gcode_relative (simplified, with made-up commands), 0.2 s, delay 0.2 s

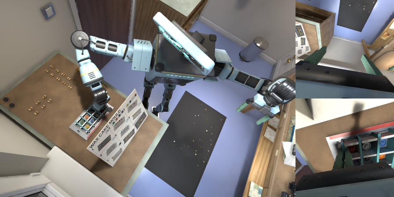R 274 -462 895, 0 1 -100, 84 -54 -1, 5. L 402 325 1279, 29 -17 -94, 51 86 0, 110. Base. Camera 656 -334 1974, -40 16 -90, -1 98 18

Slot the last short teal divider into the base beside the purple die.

T1 G91 G1 X0.0 Y0.0 Z0.0 A0.0 B0.0 C0.0 S15.4
